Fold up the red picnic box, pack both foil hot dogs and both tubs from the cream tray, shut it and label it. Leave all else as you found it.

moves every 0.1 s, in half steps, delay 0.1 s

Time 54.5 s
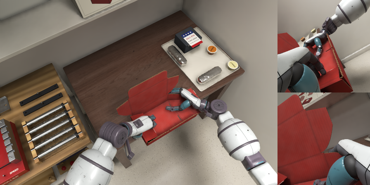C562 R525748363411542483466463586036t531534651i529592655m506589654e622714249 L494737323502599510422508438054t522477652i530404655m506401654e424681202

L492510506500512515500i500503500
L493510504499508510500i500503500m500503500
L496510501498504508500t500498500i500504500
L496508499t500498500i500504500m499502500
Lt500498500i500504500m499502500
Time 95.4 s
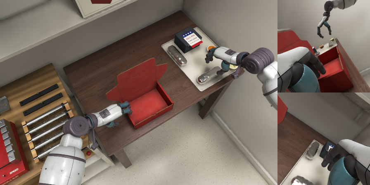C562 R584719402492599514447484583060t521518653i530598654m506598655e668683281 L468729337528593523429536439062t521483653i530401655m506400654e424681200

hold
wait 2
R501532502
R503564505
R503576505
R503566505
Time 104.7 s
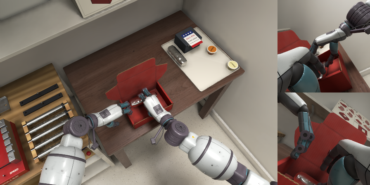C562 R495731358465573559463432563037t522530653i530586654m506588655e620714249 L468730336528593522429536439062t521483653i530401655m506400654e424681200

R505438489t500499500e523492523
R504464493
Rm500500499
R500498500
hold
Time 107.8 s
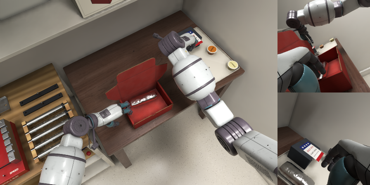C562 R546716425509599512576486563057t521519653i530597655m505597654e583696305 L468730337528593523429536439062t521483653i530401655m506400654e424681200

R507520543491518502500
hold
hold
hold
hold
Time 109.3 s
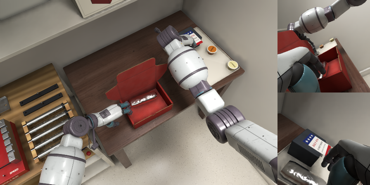C562 R547731433505600503585495553058t522519653i530597655m505597654e573687314 L468730337528593523429536439062t521483653i530401655m506400654e424681200

R499548502499500502500
R499544502
R499540504
R499526502
hold
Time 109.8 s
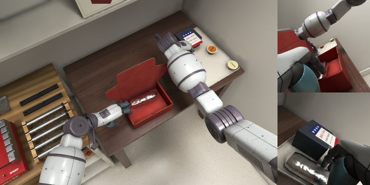C562 R547744434504600502585496553058t522519653i530597655m505597654e572687314 L468730337528593523429536439062t521483653i530401655m506400654e423681200

hold
Rt500502500i500498500m500498500
Rt500505500i500495500m500495500
Rt500508500i500492500m500492500
Rt500510500i500495500m500495500
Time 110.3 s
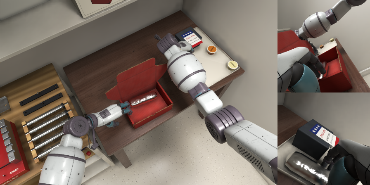C562 R547744434503600502585496553052t522522653i530594655m505594654e572687314 L468730337528593523429536439062t521483653i530401655m506400654e424681200

Rt500499500i500494500m500495500
Rt500503499i500496499m500499499
Rt500510498i500493499m500497499
Rt501517497i499492498m500497499
R500498500
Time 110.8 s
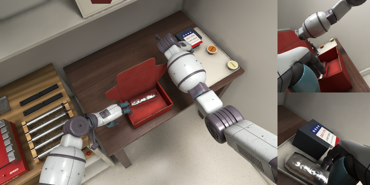C562 R547744434503600502585496553045t521525653i530589655m505590654e572687314 L468730337528593523429536439062t521483653i530401655m506400654e424681200

R501482498t501516497i500490498m501494499
R501464496
R504448493i500489498
R507442489
R510438486e515504498
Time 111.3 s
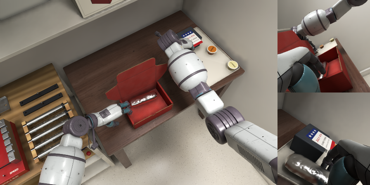C562 R547736433503600503585496553043t521526653i530589655m506590654e573688313 L468729337528593523429536439062t521483653i530401655m506400654e423681200

R510432484e516504500
R510426484
R510432484
R507456489
hold
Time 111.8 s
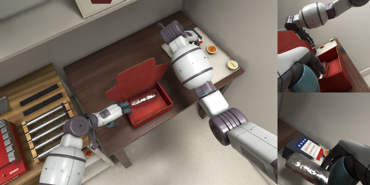C562 R550718429503600503585496553043t521526653i530589655m506590654e576689312 L468730337528593523429536439062t521483653i530401655m506400654e424681200

hold
hold
hold
hold
R501496498
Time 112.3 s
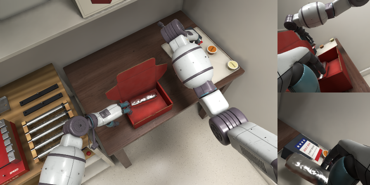C562 R550718429503600502585496553043t521526653i530589655m506590654e576689312 L468730337528593523429536439062t521483653i530401655m506400654e424681200

hold
Rt502515498m500495499
hold
hold
hold
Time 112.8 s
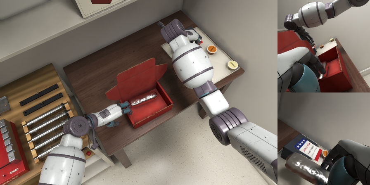C562 R550717429504600502585496553043t522526653i530589655m506590654e576689312 L468730337528593523429536439062t521483653i530401655m506400654e424681200

R519496474
R537496448
R546498436500490500500
R542494435500478500500
R535494433500470500500e580544441
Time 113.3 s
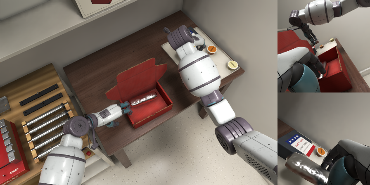C562 R557716418503600503582496557043t522526653i530589655m506589654e583696305 L468730337528593523429536439062t521483653i530401655m506400654e424681200

R525496430500466500500
R513498427500462500500
R502498424500462500500
R489498425498462499500
R480496426498462499500
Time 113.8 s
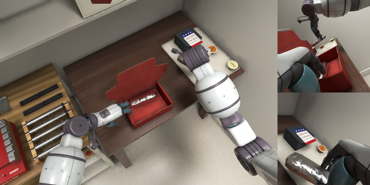C562 R561716399503600505560495580043t522526653i530589655m506589654e602706288 L468729337528593523429536439062t521483653i530401655m506400654e424681200

R475498429500462500500
R471500430499462502500e551510456
R464500432498462501500e547506463
R459500437498462499500e539504469
R449502443499462502500e529502477
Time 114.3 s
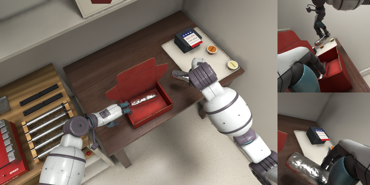C562 R553715381502600505528495596043t522526653i530589655m506589654e615709276 L468729337528593523429536439062t521483653i530401655m506400654e424681200

R443504451499462502500
R437506458499462502500
R433504465499462502500
R429506471499462502500
R426506474499462502500
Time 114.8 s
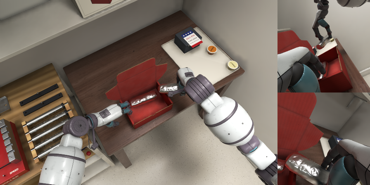C562 R538716369500600506494494600043t522526653i530589655m506589654e621710272 L468729337528593523429536439062t521483653i530401655m506400654e423681200

R426506474499462502500
R428504475499460502500
R428504475499460502500
R428506475499464502500e495490528
R428506475499472502500
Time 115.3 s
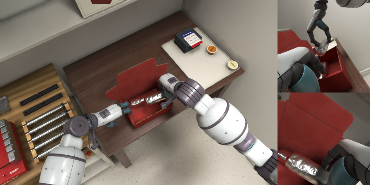C562 R519718362499600505460495592043t522526653i530589655m506589654e620708277 L468730337528593523429536439062t521483653i530401655m506400654e423681200

R432504476499482502500
R457504484
R483500495499496502500
hold
hold
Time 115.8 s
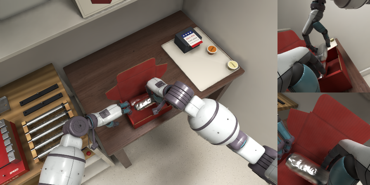C562 R507719358498600505450495586043t522526653i530589655m506589654e615708280 L467730337528593523429536439062t521483653i530401655m506400654e424681200

hold
hold
R498528499
R499554502
R500566500
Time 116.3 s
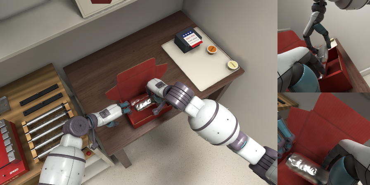C562 R507723358497600504450495586043t522526653i530589655m506589654e615708279 L468730337528593523429536439062t521483653i530401655m506400654e424681200

R499556502
R500550500
R500542500
R499534502
R499532502
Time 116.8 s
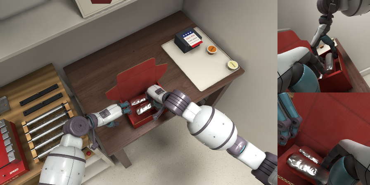C562 R507737358497600504450495586043t522526653i530589655m506589654e617710274 L468730337528593523429536439062t521483653i530401655m506400654e424681200

R500532500
R501528498
R501518498
Rt501511498i500493499m500497499
Rt500504500i500498500m500499500
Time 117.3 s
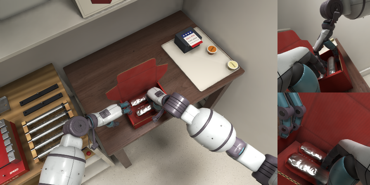C562 R507742359497600505450494586043t522526653i530589655m506589654e617710272 L468729336528593523429536439062t521483653i530401655m506400654e424681200

Rt500499500i500501500m500501500
hold
Ri500501500m500501500
Rt500499500m500502500
Rt500497500i500503500m500504501
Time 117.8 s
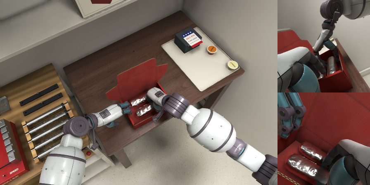C562 R507742358497600505450494586046t522524654i530591655m506590654e617710272 L468730336528593523429536439062t521483653i530401655m506400654e424681200

Rt500496500m500505501
Rm500506501
Rt500496500m500507501
Rt501496500
Rt501495499m500508501
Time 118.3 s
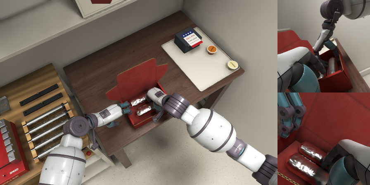C562 R507742358497600505450494586049t522523654i530594655m506591654e617710272 L468730336528593523429536439062t521483653i530401655m506400654e424681200

R500502500
R499484502t500494499i500501500m500510501
R499462504m500510501
R494446507499492502500t499495500i500502500m500508501
R490448506501484504500t499500501i500501500m500499500
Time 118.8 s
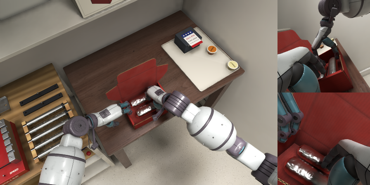C562 R507737359497600505450494586059t522518653i530594655m506601655e617710273 L468729337528593523429536439062t521483653i530401655m506400654e424681200

R488466505502474507500t499504501i499499500m500499500
R487488501503468511500t500509500i499495499m500497499
R488500499503464511500t500503500i500499500m500497500
R488502499503464511500t500501500m500495500
R487500501503464513500i500501500m499500500
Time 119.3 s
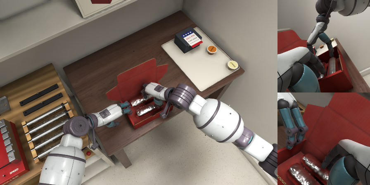C562 R503731359489599506429488570052t522523653i530593655m506598655e624705281 L468730337528593523429536439062t521483653i530401655m506400654e424681200

R487500501503464513500t500504499i500497499m500500499
R487498501503464513500t500501500i500499500m500498500
R487500501503464513500t500501500i500499500m500499500
R487500501503464513500t500505500i500497500m500497500
R487502501503464513500t500499500i500501500
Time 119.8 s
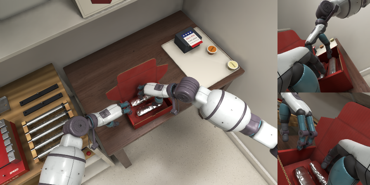C562 R499731359477597504412477543049t522524653i530592654m506596654e633697293 L468729337528593523429536439062t521483653i530401655m506400654e424681200

R487502501501464513500t500498500i500501500m500497500
R487500501501466513500t500498500
R487500503503466513500
R487502503503464511500i500499500m500499500
R487500503503464511500t500502500
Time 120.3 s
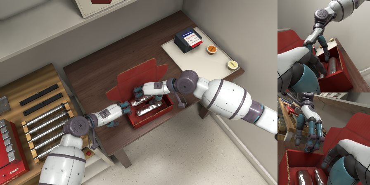C562 R495731359466594498406467512048t521524653i530592654m506592654e637689304 L468730337528593523429536439062t521483653i530401655m506400654e424681200

R485500502503464511500t500506500i500496500m500498500
R485502502503464511500t500501500i500500501m501500500
R485502502503464511500t500504500i500497500m500498500
R485506502501466511500t500498500i500501500m500499500
R487516501502468509500
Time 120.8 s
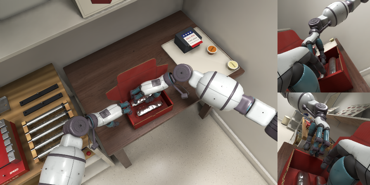C562 R491731359459590489412457480041t522528653i530589655m506591654e628687310 L468729337528593523429536439062t521483653i530401655m506400654e424681200

R491536502500480506500
R496550499499492502500
R505540491
R510518484
R514508479
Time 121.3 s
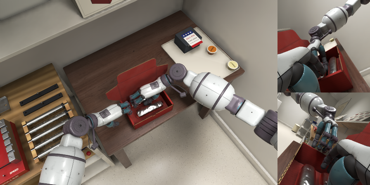C562 R490740358457589484417454470044t521526653i530590655m506590654e620690310 L468730337528593523429536439062t521483653i530401655m506400654e424681200

R514510477e523500492
R512510478
R511508480
R508506486500500500500
R501498496
